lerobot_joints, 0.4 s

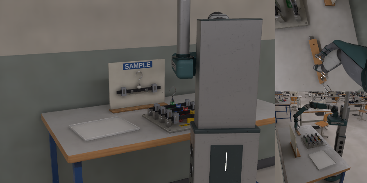R joints 11 78 54 48 -70, 645 -139 97, -31 -52 -80, 40 69 -60, 38, tips 15 21 124, 21 73 125, 4 73 126. Torso joints 817. Base. Camera -1447 354 593, 97 1 -23, 0 -100 -1
{"j1.pos": 10.8, "j2.pos": 78.5, "j3.pos": 53.8, "j4.pos": 48.2, "j5.pos": -70.2, "grip.pos": 39, "thumb_x.pos": 14.8, "thumb_y.pos": 20.5, "thumb_z.pos": 124.3, "index_x.pos": 20.7, "index_y.pos": 73.0, "index_z.pos": 124.9, "middle_x.pos": 3.7, "middle_y.pos": 73.3, "middle_z.pos": 125.5, "t1.pos": 817.5, "forward.pos": 0.0, "left.pos": 0.0, "turn_left.pos": 0.0}

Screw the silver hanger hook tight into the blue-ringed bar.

{"j1.pos": 10.8, "j2.pos": 78.4, "j3.pos": 53.9, "j4.pos": 48.1, "j5.pos": -70.3, "grip.pos": 10, "thumb_x.pos": 17.0, "thumb_y.pos": 39.6, "thumb_z.pos": 123.9, "index_x.pos": 21.7, "index_y.pos": 65.0, "index_z.pos": 125.9, "middle_x.pos": 3.7, "middle_y.pos": 60.6, "middle_z.pos": 125.3, "t1.pos": 817.4, "forward.pos": -0.1, "left.pos": 0.0, "turn_left.pos": 0.0}
